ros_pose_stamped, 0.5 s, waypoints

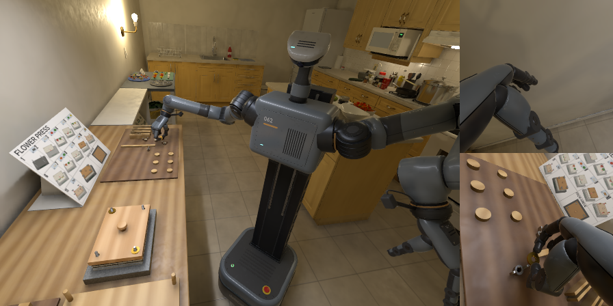R 118 -726 912, 0 -1 -100, 100 0 0, 8, tips 17 28 108, 25 61 109, 6 44 66, -13 41 59. L 379 443 1116, -1 0 -100, -50 -87 1, 96, tips 17 13 122, 29 -106 123, 6 -107 125, -18 -107 121. Camera 839 223 1548, -72 -45 -53, -57 82 8
right_pose: {position: {x: 0.1180, y: -0.7259, z: 0.9122}, orientation: {x: 0.708, y: 0.706, z: -0.005, w: 0.002}}
right_gripper: {position: 0.0078}
right_thumb: {thumb_x: 0.0172, thumb_y: 0.0282, thumb_z: 0.1077}
right_index: {index_x: 0.0252, index_y: 0.0610, index_z: 0.1093}
right_middle: {middle_x: 0.0056, middle_y: 0.0439, middle_z: 0.0657}
right_ring: {ring_x: -0.0134, ring_y: 0.0414, ring_z: 0.0585}
left_pose: {position: {x: 0.3792, y: 0.4429, z: 1.1160}, orientation: {x: 0.966, y: -0.260, z: -0.004, w: 0.003}}
left_gripper: {position: 0.0960}
left_thumb: {thumb_x: 0.0169, thumb_y: 0.0126, thumb_z: 0.1220}
left_index: {index_x: 0.0291, index_y: -0.1060, index_z: 0.1235}
left_middle: {middle_x: 0.0056, middle_y: -0.1069, middle_z: 0.1246}
left_ring: {ring_x: -0.0180, ring_y: -0.1070, ring_z: 0.1210}

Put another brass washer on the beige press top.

right_pose: {position: {x: 0.2873, y: -0.6212, z: 0.9342}, orientation: {x: 0.644, y: 0.765, z: 0.002, w: 0.000}}
right_gripper: {position: 0.0000}
right_thumb: {thumb_x: 0.0181, thumb_y: 0.0307, thumb_z: 0.1064}
right_index: {index_x: 0.0253, index_y: 0.0571, index_z: 0.1076}
right_middle: {middle_x: 0.0056, middle_y: 0.0439, middle_z: 0.0660}
right_ring: {ring_x: -0.0133, ring_y: 0.0415, ring_z: 0.0584}
left_pose: {position: {x: 0.3790, y: 0.4426, z: 1.1163}, orientation: {x: 0.966, y: -0.260, z: -0.004, w: 0.003}}
